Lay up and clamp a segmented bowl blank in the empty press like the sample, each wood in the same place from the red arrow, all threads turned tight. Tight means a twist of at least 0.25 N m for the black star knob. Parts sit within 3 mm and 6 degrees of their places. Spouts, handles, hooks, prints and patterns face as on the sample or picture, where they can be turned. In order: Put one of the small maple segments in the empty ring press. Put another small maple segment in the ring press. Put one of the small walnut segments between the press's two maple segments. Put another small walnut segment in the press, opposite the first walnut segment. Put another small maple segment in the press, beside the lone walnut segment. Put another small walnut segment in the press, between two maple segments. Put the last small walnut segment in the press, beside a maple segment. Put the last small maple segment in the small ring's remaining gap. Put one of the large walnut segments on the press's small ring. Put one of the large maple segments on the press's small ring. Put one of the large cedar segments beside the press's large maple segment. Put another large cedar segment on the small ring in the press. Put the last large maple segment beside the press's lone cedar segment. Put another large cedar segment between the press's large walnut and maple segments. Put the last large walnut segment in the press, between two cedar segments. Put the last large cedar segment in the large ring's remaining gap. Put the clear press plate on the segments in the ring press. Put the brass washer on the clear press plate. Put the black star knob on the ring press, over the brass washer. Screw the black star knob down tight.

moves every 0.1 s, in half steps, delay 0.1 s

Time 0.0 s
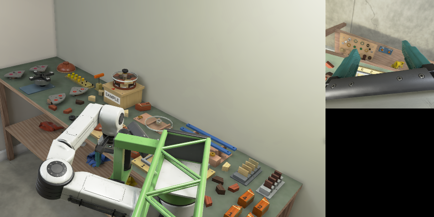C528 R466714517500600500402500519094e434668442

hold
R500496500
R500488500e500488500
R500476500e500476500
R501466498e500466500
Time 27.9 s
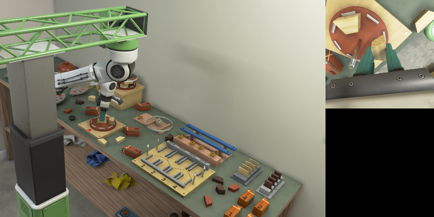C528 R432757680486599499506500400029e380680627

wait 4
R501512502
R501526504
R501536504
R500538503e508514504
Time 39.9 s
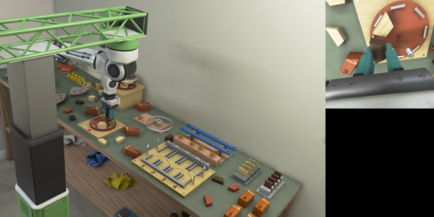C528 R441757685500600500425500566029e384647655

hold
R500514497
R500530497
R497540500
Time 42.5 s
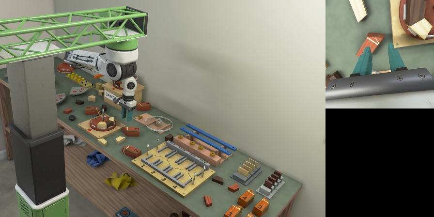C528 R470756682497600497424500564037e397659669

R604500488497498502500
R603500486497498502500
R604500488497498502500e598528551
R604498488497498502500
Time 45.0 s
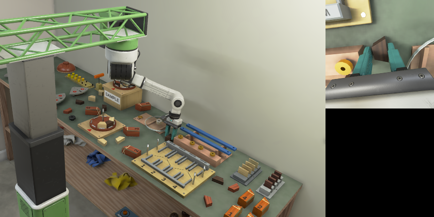C528 R534775672491599489421500561037e462687688

hold
R500500500500500500476
Re502494503
hold
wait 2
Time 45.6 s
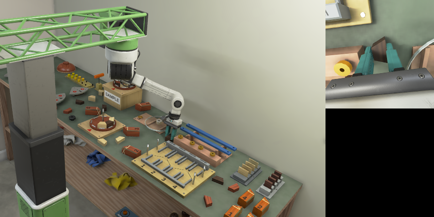C528 R534775672492599489421500561030e462687688

hold
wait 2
R501480502
R501458504
R492430506
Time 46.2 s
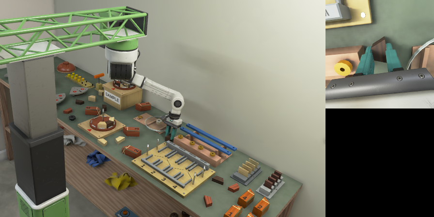C528 R534774672492599489421500561029e462686689

R476412506e466450521
R451408512
R429420520498502501500
R410440524
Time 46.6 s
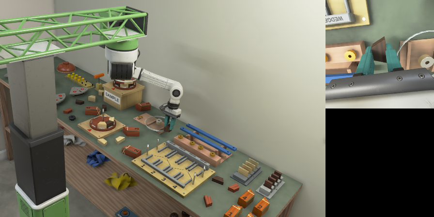C528 R529757674492599490421500561029e455677693

R398456526e397456491
R392468528500502500500e394458481
R391474529e395460473
R391478529498502501500
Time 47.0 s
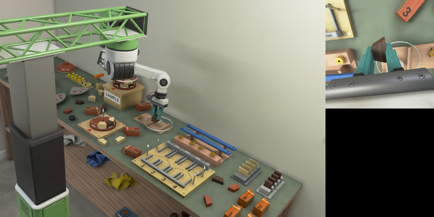C528 R508747680492599489421500562029e433668691

R390478527
R391478529500502500500
R391478529
R391478529e421456444
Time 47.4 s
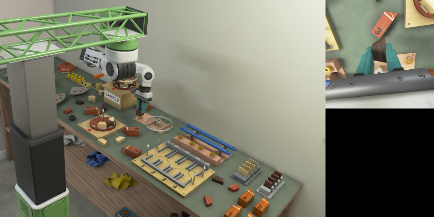C528 R485742686492599489422501563029e411660681

R391478529501502502500
R391478529
R391478529498502501500
R391478529
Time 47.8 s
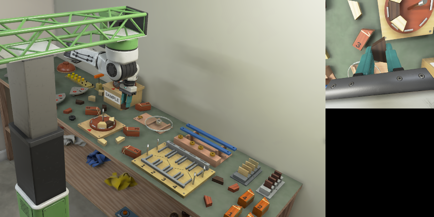C528 R461737692491599490423500564029e395651668

R391480529e453468440
R391492529501502502500e460472445
R392508528e470488452
R407540524500502500500
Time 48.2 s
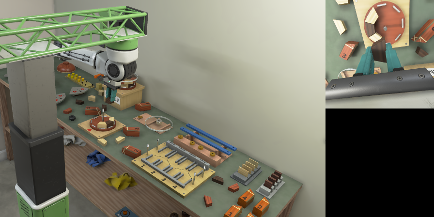C528 R438734698491599489424500565029e384645656

R425568520
R453588511
R476584506501502502500
R494568502e509536508
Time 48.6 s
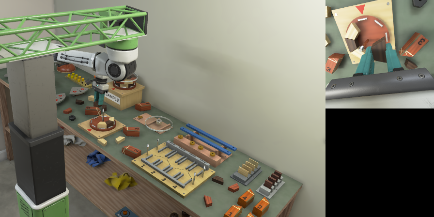C528 R422746703491599489424501565029e382652650

R498546501
R500522500
hold
hold
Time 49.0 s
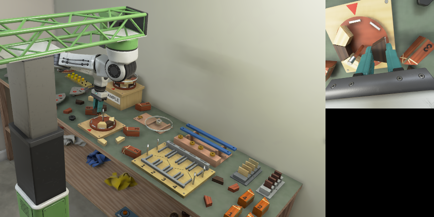C528 R420757703491599489425500566029e383658651

hold
R502512499
R503526498
R504538495
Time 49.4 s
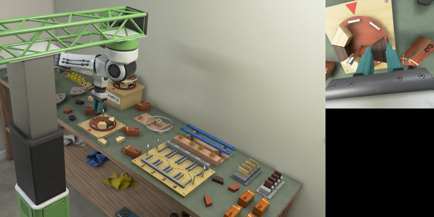C528 R421759703491599489425500566029e383659651

R502540496
R502534499
R503524500500500500515
R502512499
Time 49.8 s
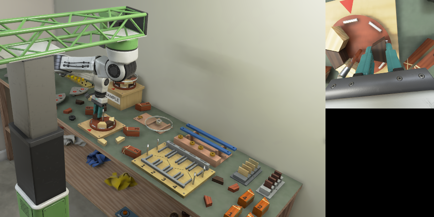C528 R421767702491599489425500566029e385665652

hold
hold
hold
hold
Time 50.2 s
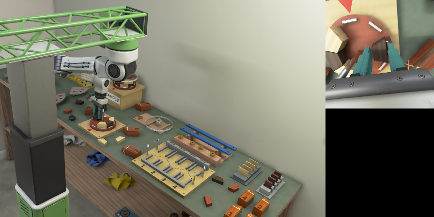C528 R421768702491599489425500566041e386666652

R500500500
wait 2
R501484502
R502466503
R502442503
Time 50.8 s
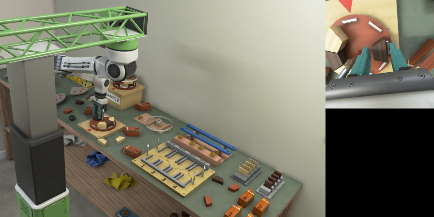C528 R421768702491599489425500566044e385665652

R501424502e484448492
R500410500e483438491
R500406500e485438491
R500414500500500500500e489442493
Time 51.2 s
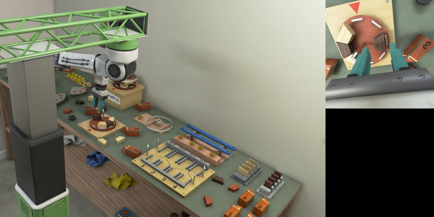C528 R422754703491599490425500566044e383655651

R500432500
R500470500
R500504500
R500514500
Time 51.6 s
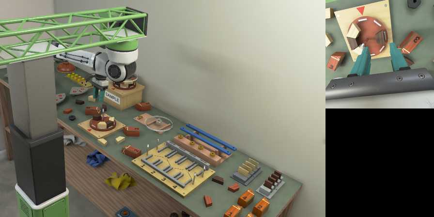C528 R422738703491599490425500566044e381646649

hold
hold
hold
B500501500
B500504500
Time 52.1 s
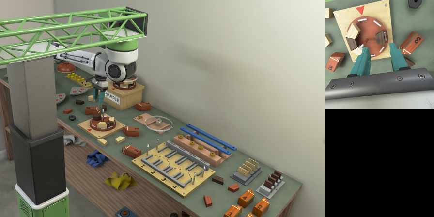C528 R422740703491599490425500566044e381648650

B499508500
B498512500
R499500498 B498516500
B498520500
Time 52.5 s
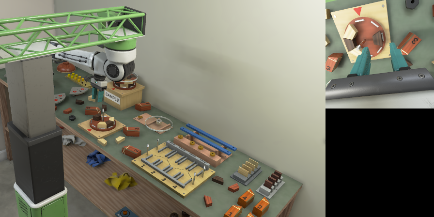C528 R419740705491599490425500566044e378648652

B497523499
B496526499
B496530500
B496533500
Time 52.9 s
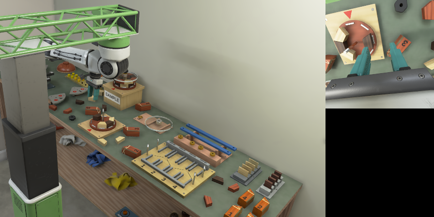C528 R411740711491599490425500566044e370648658

B496536500
B495538500
B495540500
B495543500
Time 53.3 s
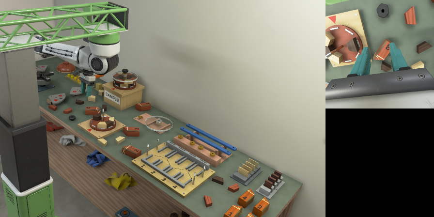C528 R398740721491599490425500566044e357648667

B494545499
B494546499
B494546500
B494547500
